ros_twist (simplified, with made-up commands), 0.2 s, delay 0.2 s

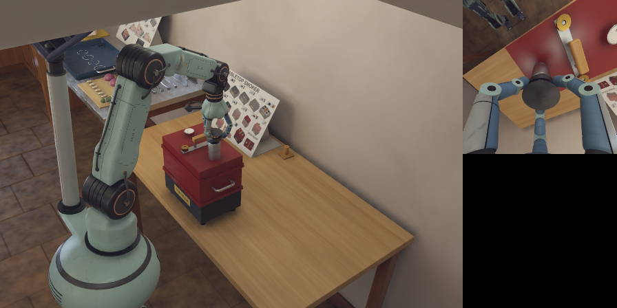R 444 139 378, 0 0 -100, 87 50 0, 46, tips 0 -28 146, 28 16 146, -27 16 146. Base. Camera -354 -1032 1301, 49 65 -58, 81 -59 2

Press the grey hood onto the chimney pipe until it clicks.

twist: {linear: {x: 0.000, y: 0.000, z: 0.000}, angular: {x: 0.00, y: 0.00, z: 0.00}}
gripper: {position: 0.031}
thumb: {thumb_x: 0.000, thumb_y: 0.000, thumb_z: 0.000}
index: {index_x: 0.000, index_y: 0.000, index_z: 0.000}
middle: {middle_x: 0.000, middle_y: 0.000, middle_z: 0.000}
cmd_vel: {linear: {x: 0.000, y: 0.000}, angular: {z: 0.00}}
